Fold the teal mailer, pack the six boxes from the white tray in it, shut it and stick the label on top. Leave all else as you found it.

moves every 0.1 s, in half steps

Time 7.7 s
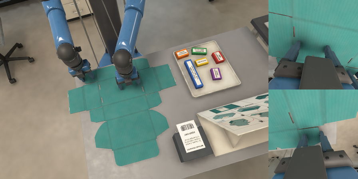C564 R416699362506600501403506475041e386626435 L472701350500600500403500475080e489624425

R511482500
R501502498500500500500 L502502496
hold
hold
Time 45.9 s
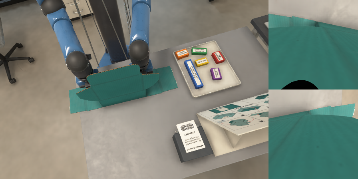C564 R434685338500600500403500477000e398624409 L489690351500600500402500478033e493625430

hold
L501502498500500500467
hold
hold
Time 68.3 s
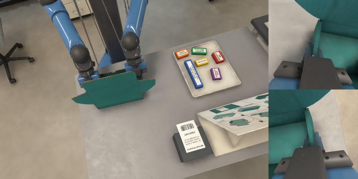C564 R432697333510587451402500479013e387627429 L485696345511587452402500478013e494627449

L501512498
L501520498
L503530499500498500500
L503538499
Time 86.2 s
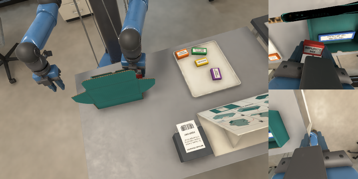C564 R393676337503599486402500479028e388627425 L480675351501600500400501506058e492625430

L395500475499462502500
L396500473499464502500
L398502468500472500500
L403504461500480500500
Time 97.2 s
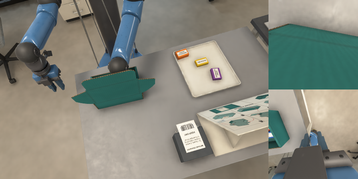C564 R393676337503599486402500479028e388627425 L469700341500600500402500480083e486620416

L499494502
L500464500
L502432501
L505410502
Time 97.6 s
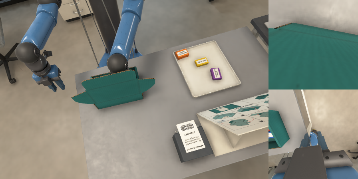C564 R393676337503599486402500479028e388627425 L469692341500600500402500480081e487621418

L514406508500500500495
L545430522500498500500
L578462535
L594486544
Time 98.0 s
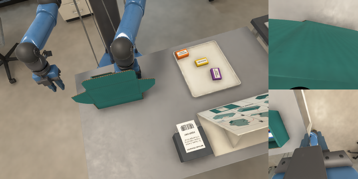C564 R392676337504599486402501479028e388627425 L478677345500600499402500479076e490623424

L600496547503498499500
L600500545
L600500545500498500500
L600504541
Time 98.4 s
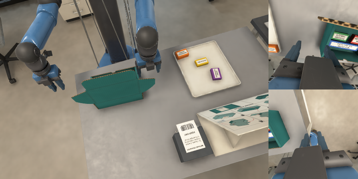C564 R393676337503599486402500479028e388627425 L500676355499600500403499478076e495626434

L602508537501498498500
L603512533
L603512533501498498500
L604512531
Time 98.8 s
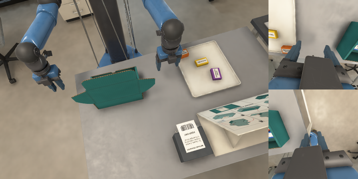C564 R393676337504599486402501479028e388627425 L522678363499600500403499476076e497626439

L604512531501498498500
L604510531
L603510533501498498500
L603512533
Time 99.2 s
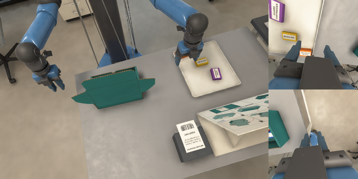C564 R393676337504599486402501479028e388627425 L544681370500600500403500475076e501626437

L604512531501498498500
L594510529
L579508524
L546504514
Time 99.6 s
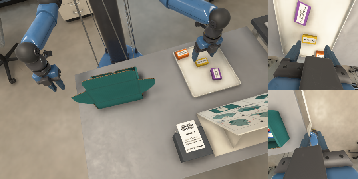C564 R393676337503599486402500479028e388627425 L564683376500600500403500474076e509624433

L515500505
hold
L500498500500498500500
hold
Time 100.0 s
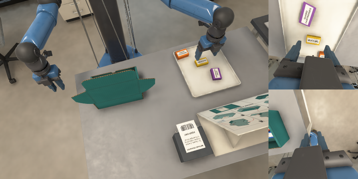C564 R393676337503599486402500479028e388627425 L566683377500600500403500474076e510624433

L501506503
L498532504
L495560506
L496568505
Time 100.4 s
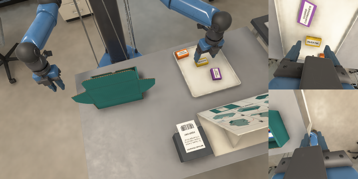C564 R393676337503599486402500479028e388627425 L566690378500600501404500474076e509624433

L499562502
L500538500
L500516500
hold
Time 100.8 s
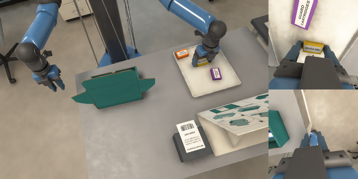C564 R393676337503599486402500479028e388627425 L566699378500600501404500474076e510624433

hold
L500498500498500499477
L500500500
hold
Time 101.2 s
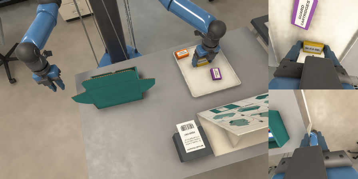C564 R393676337503599486402500479028e388627425 L566699378500600500404500474076e510624433

hold
hold
hold
L498494499
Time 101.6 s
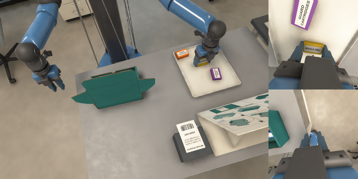C564 R393676337503599486402500479028e388627425 L566699378500600500404500474058e510624433

L492466499500500500493
L478440495500500500504
L448440483
L417454474502502501500
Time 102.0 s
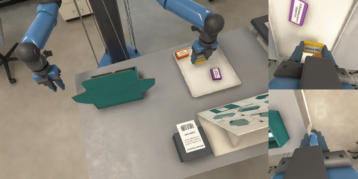C564 R393676337503599486402500479028e388627425 L558688375501600500404500474058e506625435

L403466467
L399474466
L397478467499502502500
L398478468
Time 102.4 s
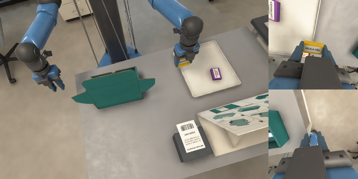C564 R393676337503599486402500479028e388627425 L536682367501600500403501475058e500626438

L398478468499502502500
L398476468
L397476467502502501500
L397478467502504501500
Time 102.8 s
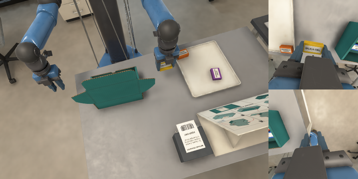C564 R393676337503599486402500479028e388627425 L514677360501600500403501477058e497626438

L397482467
L397488467499502502500
L396494469
L394498468499502502500
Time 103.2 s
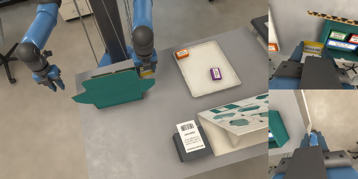C564 R393676337503599486402500479028e388627425 L491675353501600500402501478058e494625433

L396502464
L402504460501502503500
L416510453
L434514451
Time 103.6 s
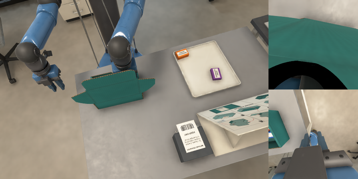C564 R393676337503599486402500479028e388627425 L472677343500600501402501479058e489623423

L464510468
L489502491
hold
hold
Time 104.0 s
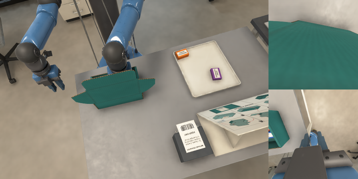C564 R393676337503599486402500479028e388627425 L469677341500600500402500479058e487621418

hold
hold
L499538497
L498574499
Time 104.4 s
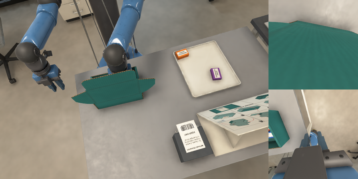C564 R393676337503599486402500479028e388627425 L469683341500600501402500479058e487621418

L500578500
L502564501
L502540501
L500516500498500499510
